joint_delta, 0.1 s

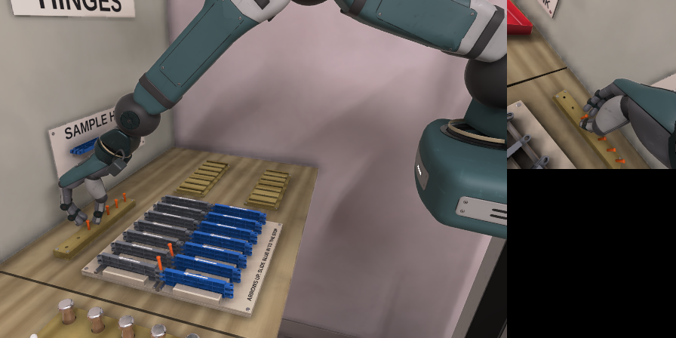R joints -20 62 74 7 0, 716 250 44, 0 0 -100, 94 34 0, 15, tips 15 32 125, 24 62 125, 7 62 125. Torso joints 635. Base. Camera 215 647 414, 34 -85 -41, -92 -39 4

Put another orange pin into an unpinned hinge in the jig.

R500504499496500501t500500500i500500500m500500500 B500500500
